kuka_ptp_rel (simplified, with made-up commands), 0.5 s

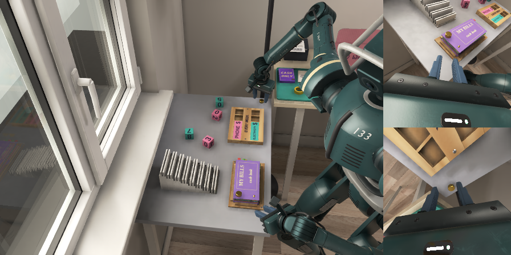R joints 53 123 -104 111 -101 47 -45, 86 -614 52, -12 -18 -98, 65 -76 5, 44. L joints -3 13 -26 122 -132 71 -42, 341 -23 70, 21 -80 -57, -97 -26 0, 25. Torso joints 353. Base. Camera 730 650 1161, -17 -72 -68, -96 28 -5

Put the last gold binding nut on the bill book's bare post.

R: PTP_REL {A1 -1.04, A2 -0.82, A3 -1.79, A4 -4.51, A5 1.50, A6 -3.14, A7 -15.24}
